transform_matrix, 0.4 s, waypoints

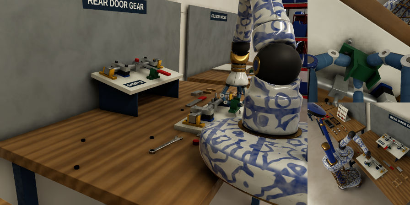R 247 -379 62, 0 2 -100, 0 100 2, 30, tips 0 -23 132, 21 11 132, -20 10 132. Base. Camera -27 742 376, 50 -82 -26, -85 -52 0
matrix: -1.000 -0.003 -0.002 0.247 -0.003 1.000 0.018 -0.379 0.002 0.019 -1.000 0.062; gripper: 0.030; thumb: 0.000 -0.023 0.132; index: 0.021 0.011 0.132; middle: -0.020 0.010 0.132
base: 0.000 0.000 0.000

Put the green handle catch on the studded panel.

matrix: -1.000 -0.003 -0.005 0.231 -0.003 0.999 0.034 -0.381 0.005 0.034 -0.999 0.050; gripper: 0.015; thumb: 0.000 -0.021 0.132; index: 0.010 0.008 0.126; middle: -0.010 0.007 0.126
